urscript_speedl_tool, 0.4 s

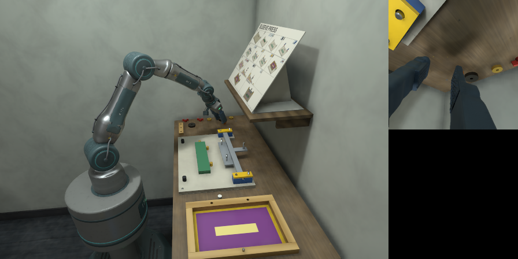R 113 601 1241, 32 87 38, -60 -13 79, 40. Base. Camera 1491, -3 48 88, 100 6 0

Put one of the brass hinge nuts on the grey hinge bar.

speedl(in_tool([-0.006, 0.201, 0.098, -0.53, -0.03, -1.03]), a=5)
rq_move(141)
set_base([0.000, 0.000, 0.000])
